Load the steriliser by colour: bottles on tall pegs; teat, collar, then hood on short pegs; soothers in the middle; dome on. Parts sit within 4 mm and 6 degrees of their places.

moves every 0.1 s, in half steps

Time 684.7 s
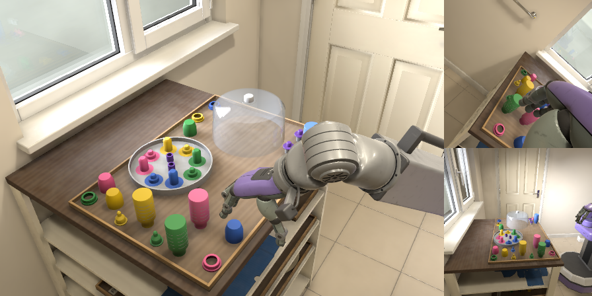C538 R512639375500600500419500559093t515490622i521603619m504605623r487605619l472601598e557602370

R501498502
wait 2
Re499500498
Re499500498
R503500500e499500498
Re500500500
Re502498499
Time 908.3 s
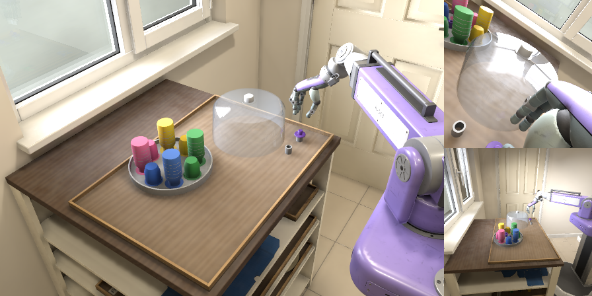C538 R564687536492599486414500552027t515526622i521569623m504569623r487569620l472572608e597635507

R501570499
R499550499
R499524499
R500508500
hold
hold
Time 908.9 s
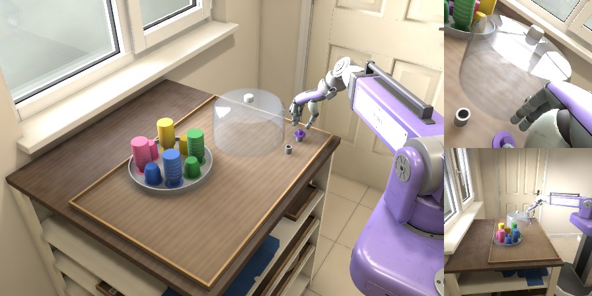C538 R564696536492599487414500552027t515526622i521569623m504569623r487569620l472572608e596644507

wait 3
R499500499
hold
R499500499
hold
hold
R499506499
R500514500
R500520500
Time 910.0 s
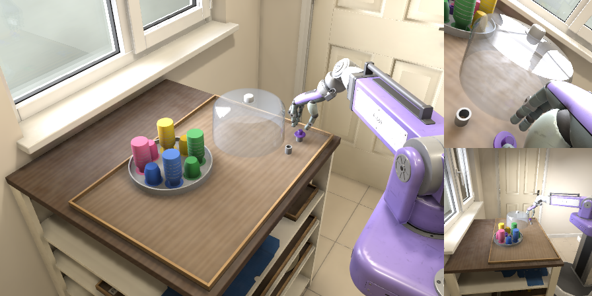C538 R563697536492599487414500552027t515526622i521569623m504569623r487569620l472572608e596645507

R500522500500500503500
R499520499
R500516500
R500512500
R500508500
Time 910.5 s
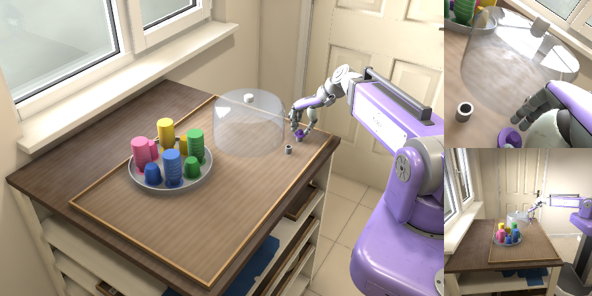C538 R563702536491599487414499552027t515526622i521569623m504569623r487569620l472572608e596649507

R501504499
hold
Rt500502500m500499500r500497500l500502500
Rt500506500i500496500m500495500r500494500l500498500
Rt500509500i500493500m500492500l500494500
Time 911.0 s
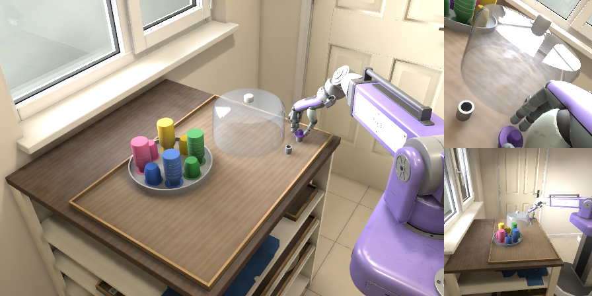C538 R563703536491599487414499552025t515528622i521568623m504567623r487566620l472573608e596650507

Rt500505500i500490499m500490500r500494500l500491500
Rt500504500i500495499m500496500r500494500l500491500
Rt500504500i500496499m500496500
Rt500499500i500499500m500501500l500496500
Ri500501500
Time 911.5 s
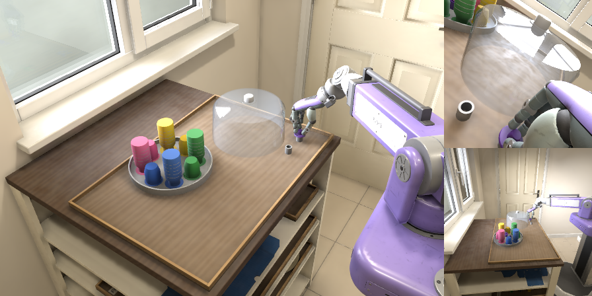C538 R563702536491599487414499552011t515534623i521560622m504560623r487558620l472561608e596650507

Ri499500500
Ri500498500
Rt501507498m500498500
Rt501514496i500495499m500496499
Rt502516494i499494498m500495498r500497500l500497500
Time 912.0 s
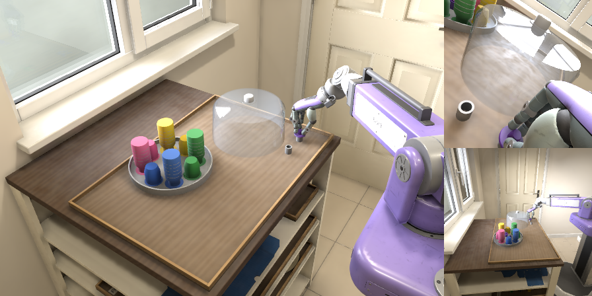C538 R563703536491599487414499552009t515535622i521559622m504560623r487558620l472560608e596650507

Ri499493498
R500498500t501513495i499492497m501493497r500496500l500496499
R500492500i500491498
R500486500
R499478499t500513495
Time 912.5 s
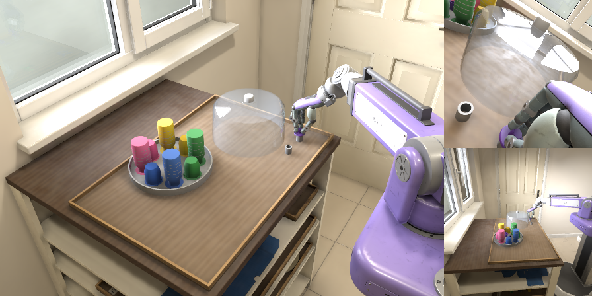C538 R563701536491599487414499552007t516537621i521558622m504560623r487554620l472556607e596649507

R499470499t500514495
R500452500i499493498
R500434500t501513495i499494498
R499410499500498500500t501512496i499495499
R493394496t501511496m500494498
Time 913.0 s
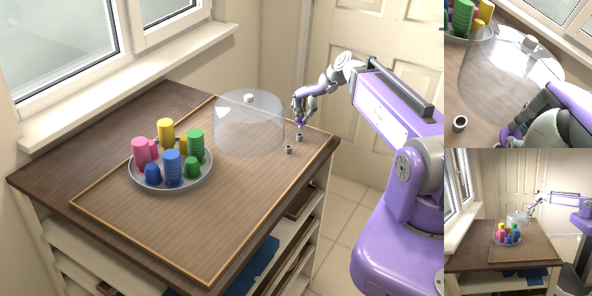C538 R563688536491599487414499551007t515536622i521557622m504560623r487554620l472556607e596638507

R477386489500492500500i500496499
R456390483500488500500t501510496
R431406473500480500500t501510497
R414422468500476500500t501509497
R400442463500470500500i499497499
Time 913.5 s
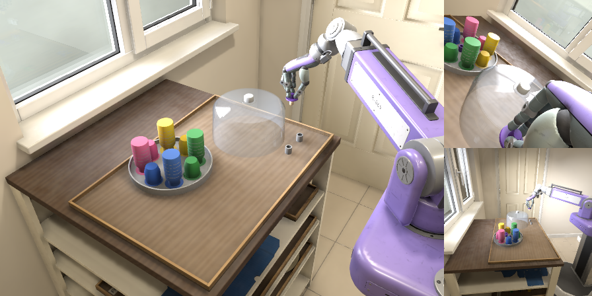C538 R551664532494599487409500541007t515536622i521557622m504560623r487554620l472556607e587618506

R393458461501468501500t500508497m501495498
R386474457501466501500i500498499
R384484456500468503500
R386494457500468503500t500509497i500496499m500495498
R384500456500466503500t501512495i499494498m500493497
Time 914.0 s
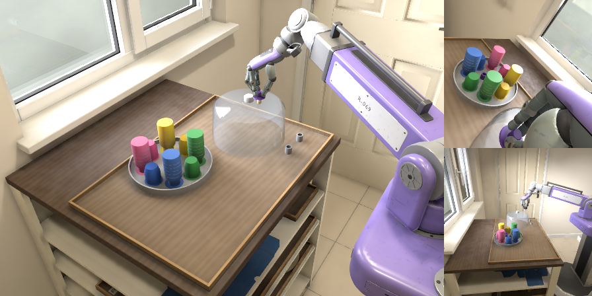C538 R524657522498599486401500515008t515536622i521558622m504560623r487554620l472556607e564613505

R386506457501466501500t501515494i499492498
R386510457501466501500
R386514457503468503500m501492497
R384516456502468504500t501514495
R386520457500468503500t501512496i500495499m501493497
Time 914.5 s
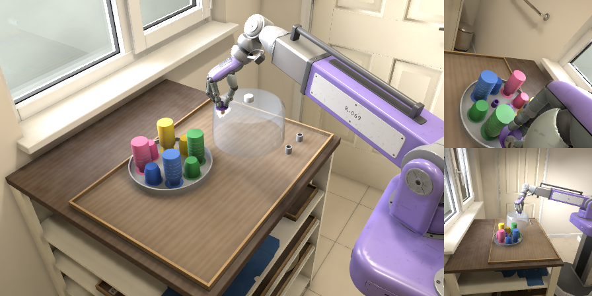C538 R496660511501599488401499487007t515537621i521557622m504560623r487554620l472556607e538615504

R387524459500466503500t500511497m500494498
R387528459500466503500t500510497i500497499m500495498
R389530457502468504500t500508497i499498499
R402530461501472501500t500506498i499499500m500495498
R414526465501476501500t500504498m500496498
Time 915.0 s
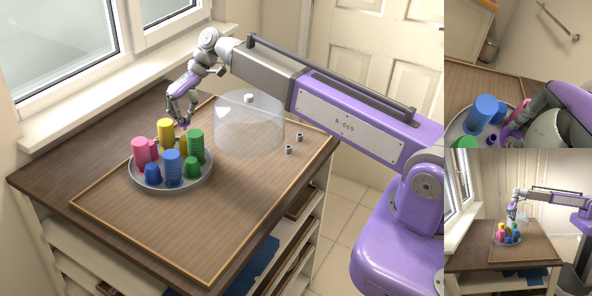C538 R469667501503599489408498461008t515536622i521558622m504560623r487554620l472556607e510620503

R436520475500480503500t500504499i500499500
R453514483500486503500m501495498
R477506492t500508497i500497499
Rt500506498i500498500
hold
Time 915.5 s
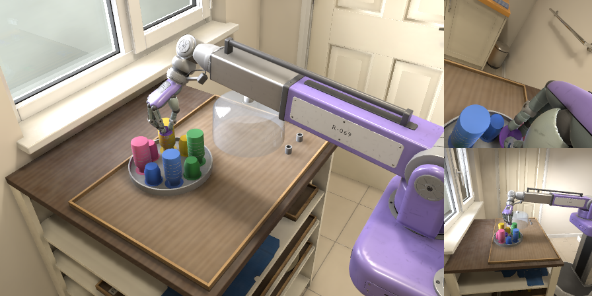C538 R459670497504599490413498451008t515536622i521558622m504560623r487554620l472556607e499623503

Rt500508497i500497499m500494497
Rt500509497i500496499
Rt500508497
Rt500509497
R506498500i499496499
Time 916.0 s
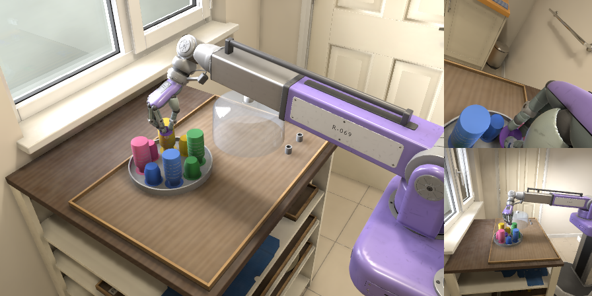C538 R459670497503599490413498451007t515536622i522557622m503559623r487554620l472556607e499623503

Rt500508497i499497499
Ri499498499
Rt500507498m501495498
hold
Rt500509497i500496499m501494498
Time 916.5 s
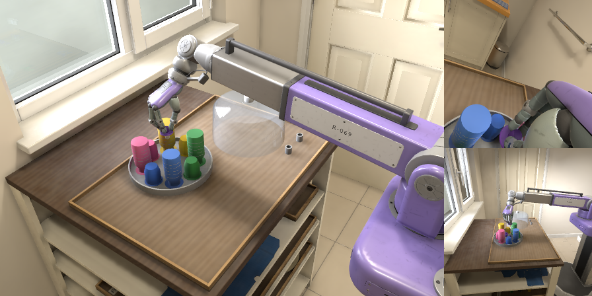C538 R459670497503599490413498451008t515536622i521558621m504560623r487554620l472556607e499623503

R503502500500498500500t500511496
R503510500
R503536500499498499500m500493497
R503572500498496496500
R503592500497494494500
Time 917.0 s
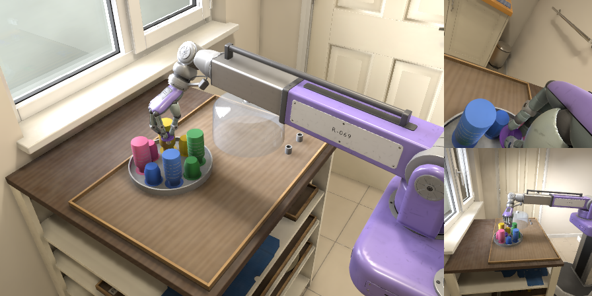C538 R460677497505599489413499450007t515536622i521558622m503560623r487554620l472556607e498629503

R503586500497494494500
R503570500t500511496i500494499m501492497
R503554500500498497500t501513495i499493498
R501542499t500511496i499494499
R501530499t500509497i499497499m501493497
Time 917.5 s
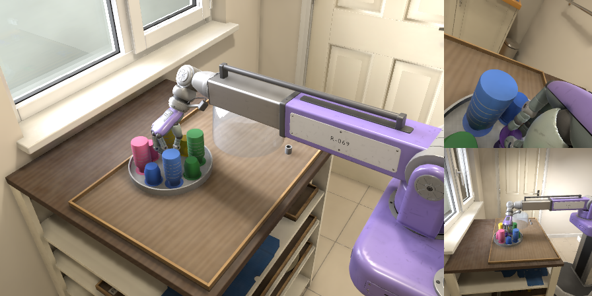C538 R460694497509599488415501447007t515536622i521557622m503559623r487554620l472556607e496643505

R503524500t500507497m501494497
R503518500t500507498m501495498
R503512500t500506498i500499500
R503508500
R503504500t500503499m500497499
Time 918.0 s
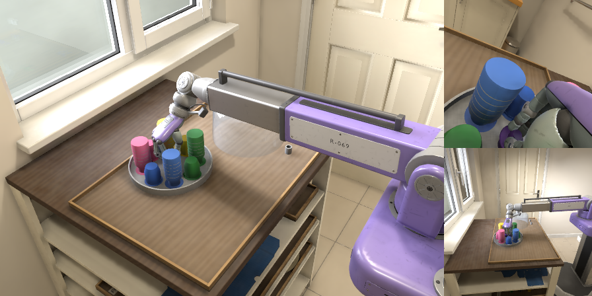C538 R459699497508599488415501447008t515535622i521557622m504560623r487554620l472556607e496647505

Rt500501500i500499500m500499500
Rt500499500i500501500m500501500r500501500l500501500
hold
Rt500499499i500502500m500502499r500502500l500502500
Rt500499500m500502500r500502500l500502500
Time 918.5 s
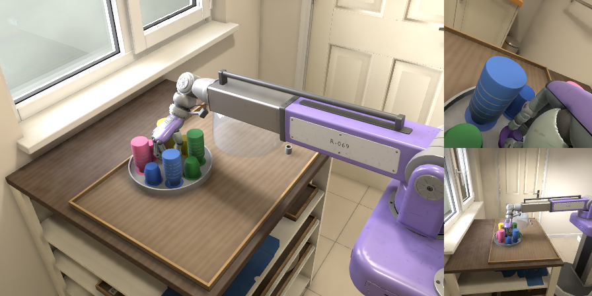C538 R460699497509599488415501447011t515534622i521558622m504561623r487555620l472557607e496648505

Rt500495500i499506501m500505500r500506500l499505501
Rt500494500i500508501m500507500r500507500l499509501
Rr500507499l500509501
Rm500503500r500508500l501507500
Rm500499500l501504500
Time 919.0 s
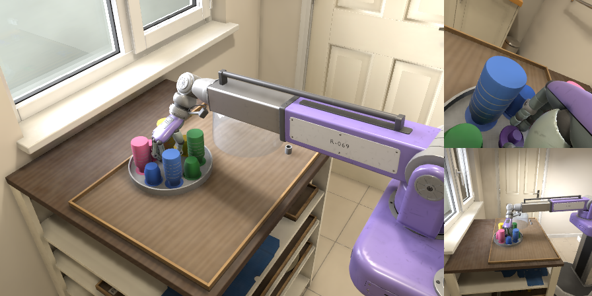C538 R460700497509599488415501447025t515528622i521567623m504568623r487564619l472567608e496648505

Rm500499500
R503490500
R503478500
R503456500
R503436500
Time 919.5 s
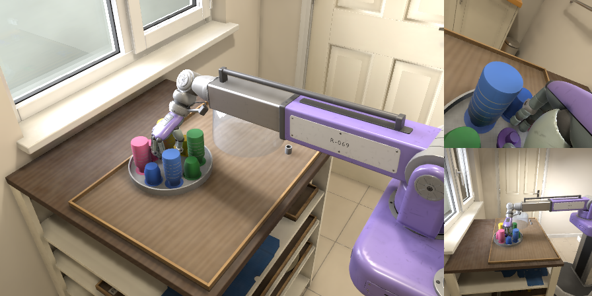C538 R460696497509599488415501447025t514527622i521567623m504567623r487567620l472569608e496644505

R506416503501504501500t501497500i500503499m500503500r500503500l500503500
R513406507503508503500t501494500i500507499m500506500r500507500l501506500
R530408521503516503500t500492500i500509500m500508500r500509500l500508499
R553426537503528503500t500494500l500506499
R572444552501536501500
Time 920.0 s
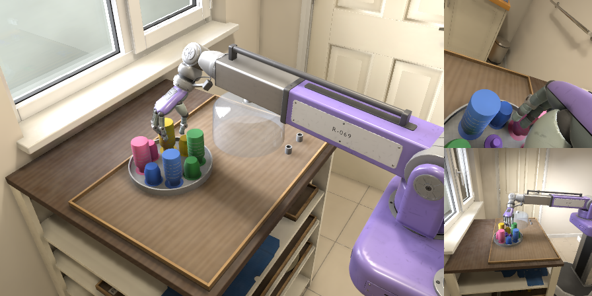C538 R465676501506599489410501457039t515521622i521575623m504575623r487576620l472577607e504627505

R578460558503540503500
R579468559504542501500
R579474559506542500500
R579476559506542500500
R578480558506540500500
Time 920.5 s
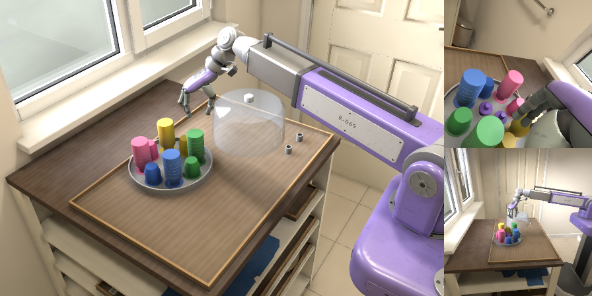C538 R483668516501600491400500490042t515519622i521576623m504576623r487577620l472578607e526620507

R578482558506540500500
R576484556506540500500
R576488556506542500500
R576492556507542498500
R578494558506542497500
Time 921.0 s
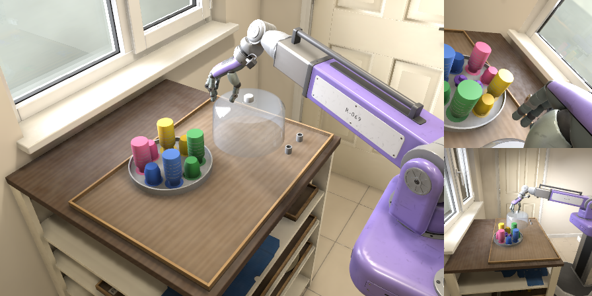C538 R501665530498600495403500525042t515519622i521576623m504576623r487577620l472578607e544618508

R576496559506540497500
R572502555506538497500
R565506548506534497500
R553510540503530497500
R540512530503522497500
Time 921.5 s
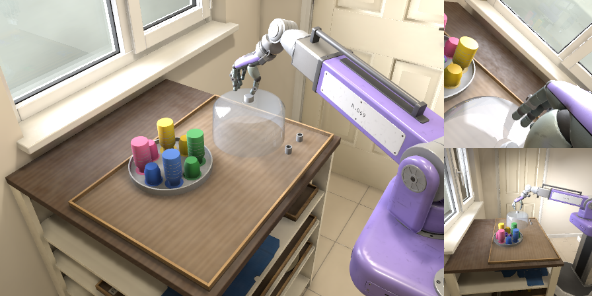C538 R518665543499600499415500553042t515519622i521576623m504576623r487577620l472578607e556618509

R524510518501514499500
hold
hold
R500500500
hold
hold
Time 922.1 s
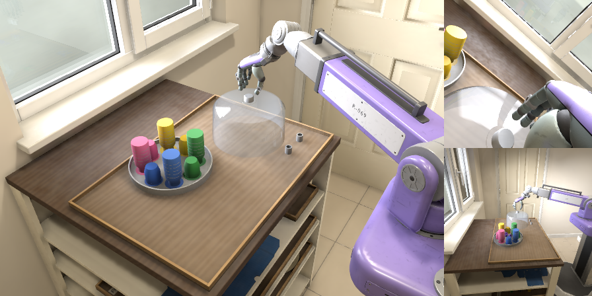C538 R521667545500600500419500558042t515519622i521576623m504576623r487577620l472578607e557620510

R501498499
hold
R500498497
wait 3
R501512501
R501524501501500499500
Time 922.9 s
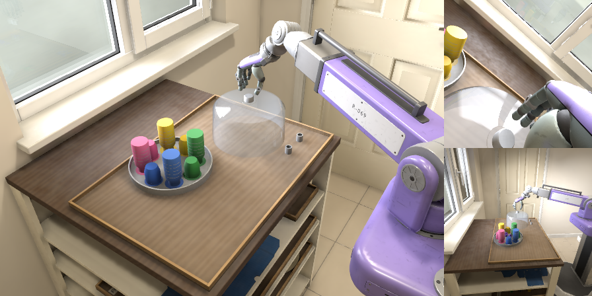C538 R521668545500600500419500558042t515519622i521576623m504576623r487577620l472578607e557620510

R501530501
R500524500
R501520499
R501516499
R501512499
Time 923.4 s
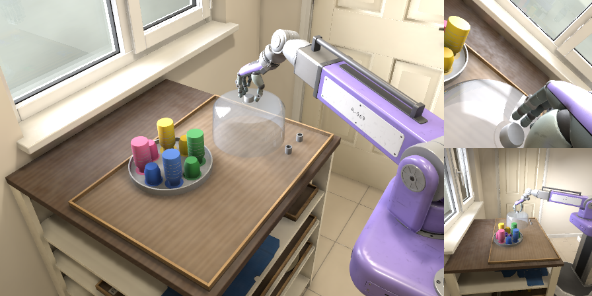C538 R521674545501600500419500558042t515519622i521576623m504576623r487577620l472578607e557625509

R500508500
hold
hold
Rt500502500i500495500m500498500r500498500l500498500
Rt500506500i500491500m500495500r500494500l500495501
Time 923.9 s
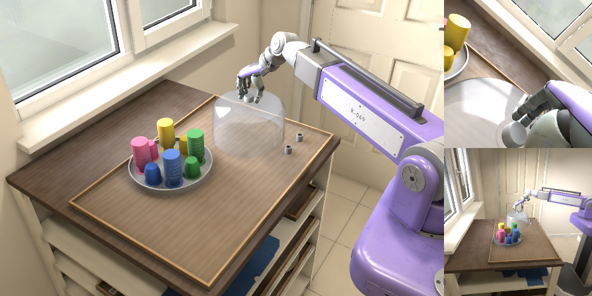C538 R521675545500600500419500558039t515520622i521574623m504575623r487576620l472577607e557626510

Rt500509500m500492500r500491500l500492501
Rt500507500i500493499m500496500r500494500l500492500
Rt501509498i500492499r500494500l500493500
Rt502522492i499485497m501495498r500495500
Rt505536482i499477493m501490496
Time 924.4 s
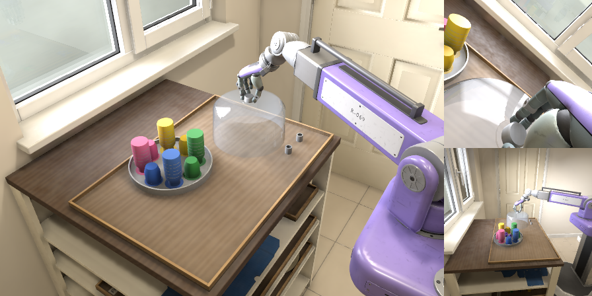C538 R521675545501600500419500558026t515528621i521567623m504570623r487566620l472567608e557626510

Rt503528488i499481495m501492497
Rt503526490i499479495m500492498r500498500l501499500
Rt503524490r500497500l501497500
Rt503523491i499480495
R503498500t503521492i500484496m500494498l500498500
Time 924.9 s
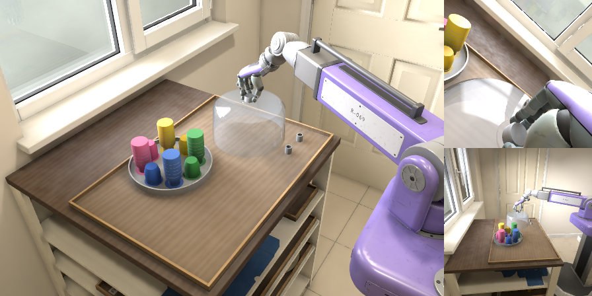C538 R521675545500600500419500558024t515528621i521567623m504568622r487562620l473564608e557626509

R503494500t503518494i500486497m500496499
R501488499t502516495
R501478499t502514496i499487497m501497499
R501460499t502513496
R500440500i499488497
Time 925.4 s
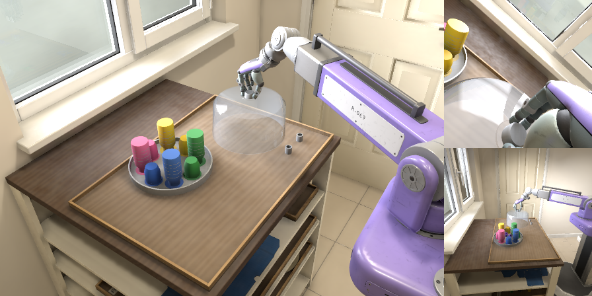C538 R521670545500600500419500558025t515527622i522566623m504568622r487562620l473563608e557623509

R496416496t502516495m500497499
R488398492500498500500t503520493i498486497m500496499
R476392482500496500500t503524491i498483496m500495498
R463396473500494500500t504526490i498481495m500494498
R445408462500490500500i499479495m500492498r500499500l500499500
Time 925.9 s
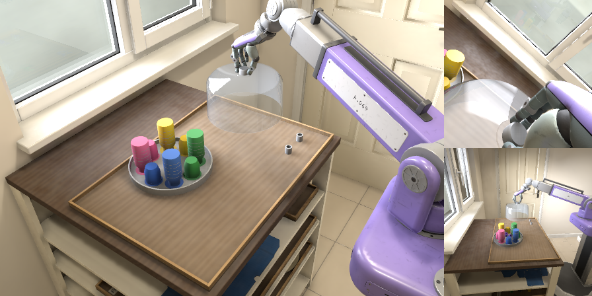C538 R515646541501600500417500556024t515529621i521567623m504568622r487562620l473563608e553604508

R434422453499488501500t503524491r500498500l500498500
R421442447500486503500t503523491i500480495m501493498
R415458441500484503500t503522492i499483496m501495498
R409472438500482500500t503519494i499486497m501496499
R409482438500482500500t503517494i499487497m500497499
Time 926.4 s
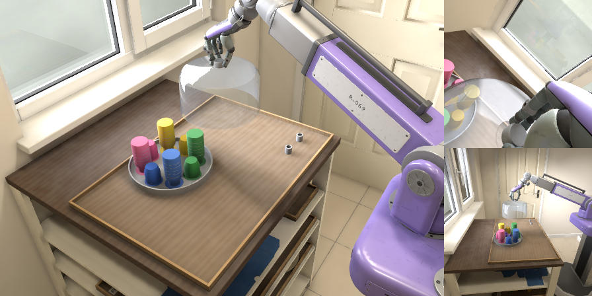C538 R495635528501600501411500545024t515527622i521565623m504567623r487560620l472562608e538593501

R408492437500482500500t502516495i499488497
R408502434499484501500t502515495
R409510436499484501500t502515496i499489498
R411514437499484501500
R418518444499484501500t503517495i499488498
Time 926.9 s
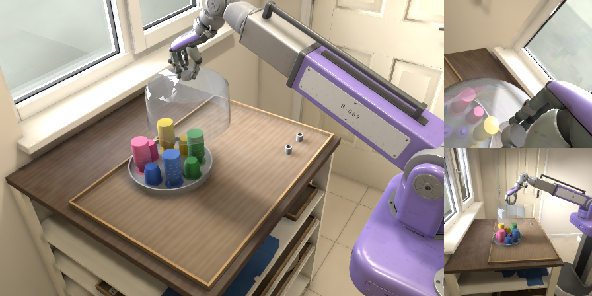C538 R472637513501600500405501532025t515526622i522565623m504567623r487560620l472561608e519594492

R427520449499486501500
R440518459500488503500
R453514466501490501500
R468512475
R480508483500496500500
